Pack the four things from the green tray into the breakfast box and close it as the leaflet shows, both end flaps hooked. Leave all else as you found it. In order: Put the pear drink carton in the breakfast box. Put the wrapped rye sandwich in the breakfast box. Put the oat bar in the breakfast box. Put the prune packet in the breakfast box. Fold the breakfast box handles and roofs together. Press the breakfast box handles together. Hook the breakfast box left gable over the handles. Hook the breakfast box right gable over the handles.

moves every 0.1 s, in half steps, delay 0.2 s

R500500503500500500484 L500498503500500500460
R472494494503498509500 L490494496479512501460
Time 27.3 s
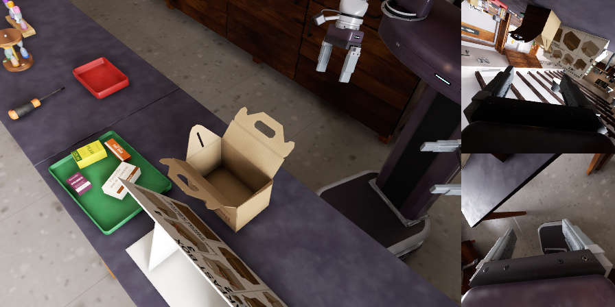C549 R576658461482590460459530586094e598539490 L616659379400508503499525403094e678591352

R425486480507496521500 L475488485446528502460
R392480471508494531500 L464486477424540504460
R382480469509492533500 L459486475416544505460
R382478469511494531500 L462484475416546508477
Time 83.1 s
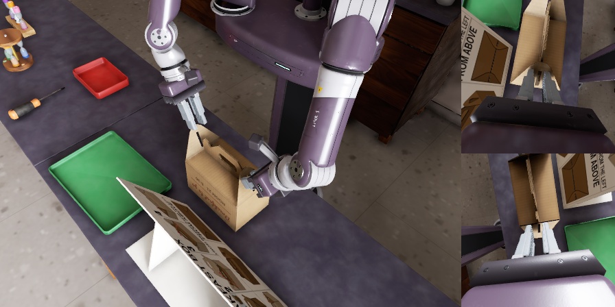C549 R482661415533587465427500431020e482550463 L515671378458579545573500568020e553568387

R500554503493502493500
R522542482499500499500
R532514472
R533496468
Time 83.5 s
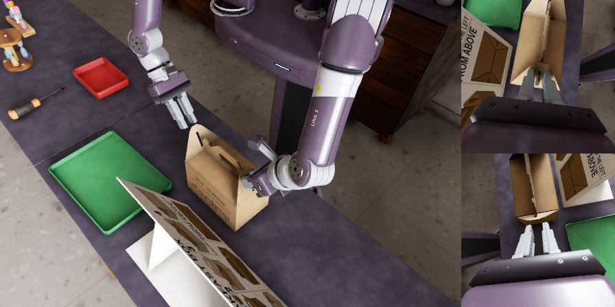C549 R477669419542579455427500432020e470558467 L515671378458579545573500568020e553568387

R532492470
R526494472
R523498478
R513500488
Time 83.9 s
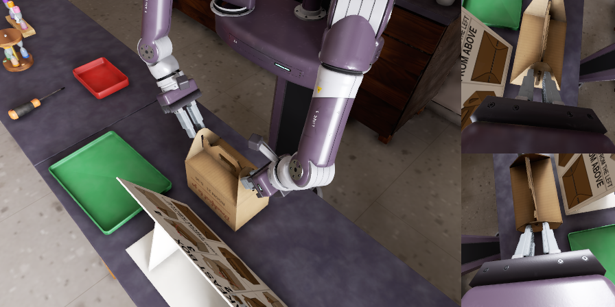C549 R484669412542579455427500432020e474560462 L515672378458579545573500568020e553568387

R506500497
hold
hold
hold
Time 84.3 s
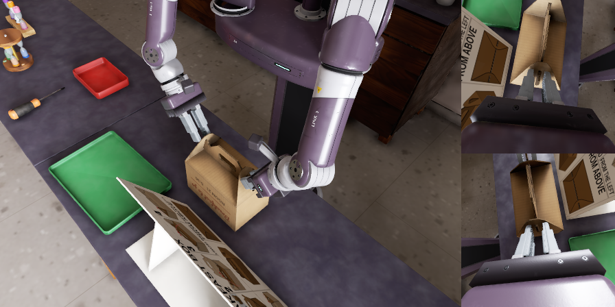C549 R486669410542579455427500432020e477560461 L515672378458579545573500568020e553568387

R509506497
R516512490499500499500
R519512488
R514510489
R510506493
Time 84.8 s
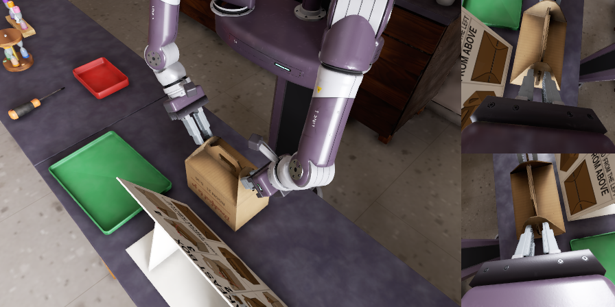C549 R488670408542579455427500432020e477562459 L515672378458579545573500568020e553568387

hold
hold
hold
R491472522501504501540 L520472489497496497540
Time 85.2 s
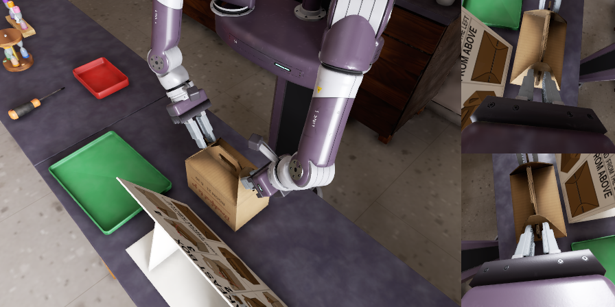C549 R490672407542579455427500432020e478563458 L515672378458579545573500568020e553568387

R481444543504508504540 L541444477496492496540
R477424563508514506540 L560424473492488494540
R482422570510516507534 L566422479490484490538
R485436562510514507500 L556434483492484491500
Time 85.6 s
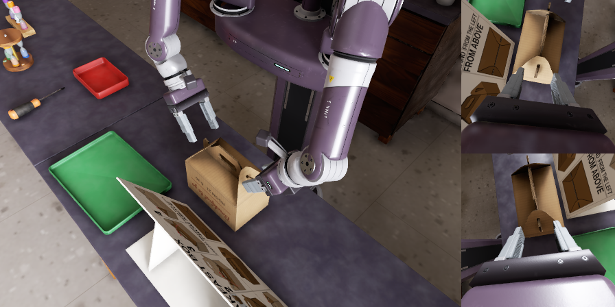C549 R487665412539580455424500435073e479557462 L520665375458580542570500571065e556564389

R489456544508510506500 L540454487496488493500
R492478521506506503500 L520478492
L507492496
hold
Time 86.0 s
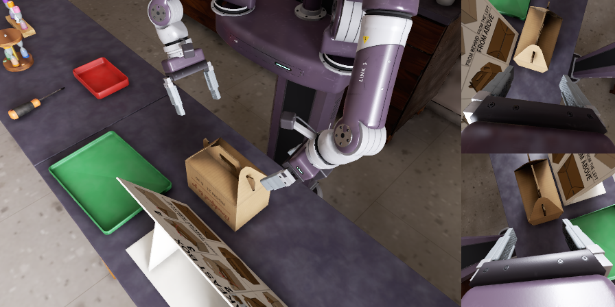C549 R484653423531584456418499442094e483544475 L531653372458584533563501578094e564553396

hold
hold
hold
hold
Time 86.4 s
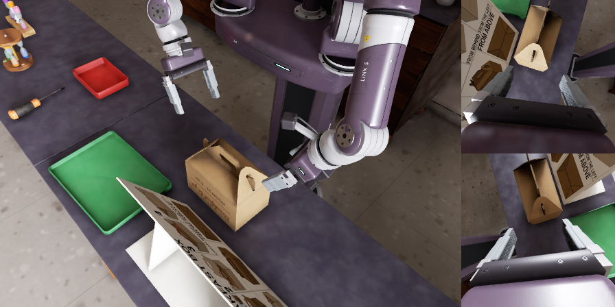C549 R484653423530585456418500443094e484543476 L531653371458585534563500578094e565552396

L501498501
hold
hold
hold
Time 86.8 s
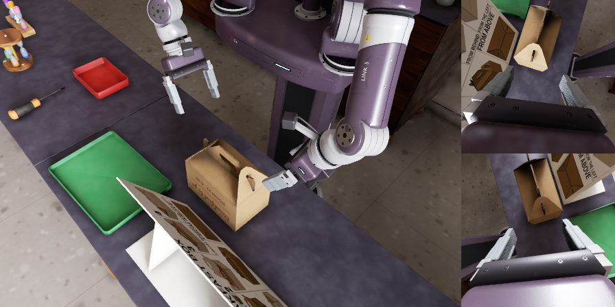C549 R484653423530585456418500443094e484543476 L531653371458585534563500578094e565552396

hold
hold
hold
hold
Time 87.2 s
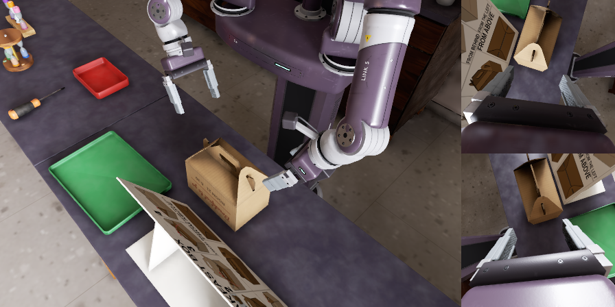C549 R484653423530585456418500443094e484543476 L531653371458585534563500578094e565552396

done
